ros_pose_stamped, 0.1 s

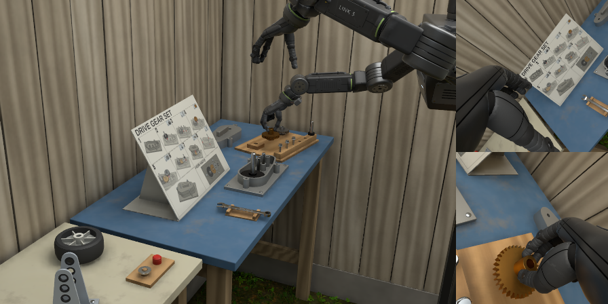R 600 -350 99, 0 0 -100, 98 17 0, 15, tips 12 26 104, 20 53 105, 5 54 105, -8 35 47, -18 35 42. L 513 319 503, 0 0 -100, -90 43 0, 81, tips 13 10 103, 18 -89 104, 3 -90 105, -11 -90 102, -24 -88 86. Base. Camera 357 1631 782, 19 -91 -37, -98 -21 2
right_pose: {position: {x: 0.5999, y: -0.3505, z: 0.0988}, orientation: {x: 0.643, y: 0.766, z: -0.002, w: 0.000}}
right_gripper: {position: 0.0146}
right_thumb: {thumb_x: 0.0122, thumb_y: 0.0260, thumb_z: 0.1037}
right_index: {index_x: 0.0201, index_y: 0.0527, index_z: 0.1050}
right_middle: {middle_x: 0.0048, middle_y: 0.0537, middle_z: 0.1046}
right_ring: {ring_x: -0.0082, ring_y: 0.0355, ring_z: 0.0470}
right_little: {little_x: -0.0185, little_y: 0.0353, little_z: 0.0423}
left_pose: {position: {x: 0.5128, y: 0.3189, z: 0.5035}, orientation: {x: 0.533, y: -0.846, z: 0.001, w: 0.001}}
left_gripper: {position: 0.0806}
left_thumb: {thumb_x: 0.0127, thumb_y: 0.0103, thumb_z: 0.1033}
left_index: {index_x: 0.0177, index_y: -0.0891, index_z: 0.1042}
left_middle: {middle_x: 0.0033, middle_y: -0.0896, middle_z: 0.1052}
left_ring: {ring_x: -0.0105, ring_y: -0.0901, ring_z: 0.1021}
left_little: {little_x: -0.0237, little_y: -0.0879, little_z: 0.0857}
base: {forward: 0.0000, left: 0.0000, turn_left: 0.000}

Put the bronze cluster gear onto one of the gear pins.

right_pose: {position: {x: 0.6256, y: -0.2889, z: 0.1129}, orientation: {x: 0.633, y: 0.775, z: 0.003, w: 0.004}}
right_gripper: {position: 0.0000}
right_thumb: {thumb_x: 0.0148, thumb_y: 0.0432, thumb_z: 0.0979}
right_index: {index_x: 0.0184, index_y: 0.0436, index_z: 0.1019}
right_middle: {middle_x: 0.0047, middle_y: 0.0458, middle_z: 0.1009}
right_ring: {ring_x: -0.0084, ring_y: 0.0347, ring_z: 0.0475}
right_little: {little_x: -0.0182, little_y: 0.0353, little_z: 0.0423}
left_pose: {position: {x: 0.5120, y: 0.3191, z: 0.5037}, orientation: {x: 0.533, y: -0.846, z: 0.001, w: 0.001}}
